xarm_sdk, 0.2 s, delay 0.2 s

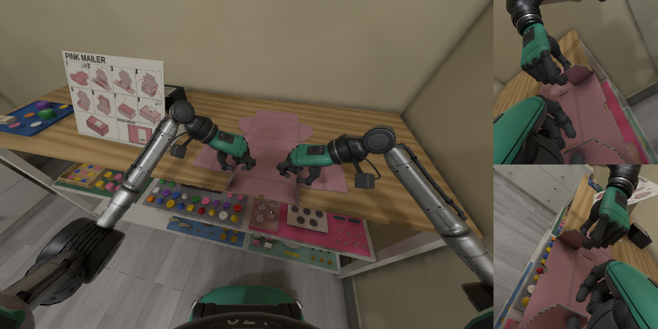R 422 -132 52, 4 13 -99, 35 93 14, 11, tips 17 28 106, 18 64 106, 6 43 72, -10 40 64, -21 39 58. L 457 24 52, -1 -14 -99, 9 99 -14, 10, tips 17 -28 105, 18 -63 106, 6 -43 72, -10 -40 64, -21 -39 58. Base. Head 0 41. Camera 140 0 439, 66 0 -75, 0 -100 0
right.set_servo_cartesian([422.2, -131.6, 52.0, 172.1, -0.3, 159.4])
right.set_gripper_position(99)
right.move_thumb(17.3, 27.6, 105.6)
right.move_index(17.8, 64.2, 106.4)
right.move_middle(6.4, 43.3, 72.4)
right.move_ring(-9.9, 40.0, 64.5)
right.move_little(-21.4, 39.1, 58.1)
left.set_servo_cartesian([456.6, 23.8, 51.7, -172.1, 0.4, 175.0])
left.set_gripper_position(87)
left.move_thumb(17.3, -28.4, 105.3)
left.move_index(18.1, -63.2, 106.2)
left.move_middle(6.2, -43.1, 72.1)
left.move_ring(-9.7, -40.2, 64.2)
left.move_little(-21.0, -39.1, 58.1)
base.move(0.0, 0.0, 0.0)
head.move(0.1, 41.2)

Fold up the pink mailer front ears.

right.set_servo_cartesian([425.8, -112.2, 31.0, 166.1, -0.3, 159.4])
right.set_gripper_position(44)
right.move_thumb(18.2, 32.2, 105.2)
right.move_index(18.5, 60.4, 106.7)
right.move_middle(6.4, 43.3, 68.4)
right.move_ring(-9.9, 39.9, 60.5)
right.move_little(-20.4, 40.1, 55.1)
left.set_servo_cartesian([451.9, 4.8, 31.3, -166.2, 0.7, 175.0])
left.set_gripper_position(50)
left.move_thumb(17.5, -32.5, 105.5)
left.move_index(18.7, -59.1, 106.5)
left.move_middle(6.3, -43.1, 67.4)
left.move_ring(-9.7, -40.2, 60.3)
left.move_little(-20.0, -39.1, 55.1)
base.move(0.0, -0.1, 0.0)
head.move(-0.1, 41.2)
